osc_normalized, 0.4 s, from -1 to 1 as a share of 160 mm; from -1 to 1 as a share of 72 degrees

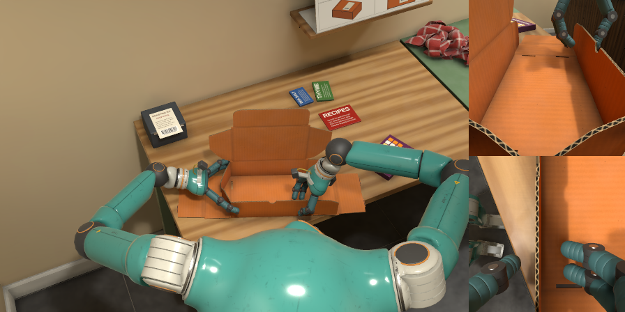R 421 -31 56, -5 36 -93, 99 16 1, 37, tips 0 -33 145, 12 21 146, -12 23 146. L 464 158 53, 10 -95 -28, -99 -11 -1, 126, tips 0 84 140, 12 -93 135, -12 -90 136. Base. Camera -506 47 1364, 64 7 -77, 9 -100 -2

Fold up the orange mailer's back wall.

[0.200, -0.440, -0.021, 0.335, 0.046, 0.002, 0.05, 0.000, 0.014, 0.001, 0.000, 0.031, 0.000, 0.000, 0.019, 0.005, 0.000, 0.000, 0.000, 0.000, 0.000, 0.000, -1.00, 0.000, 0.000, 0.000, 0.000, 0.000, 0.000, 0.000, 0.000, 0.000, 0.000, 0.000, 0.000]
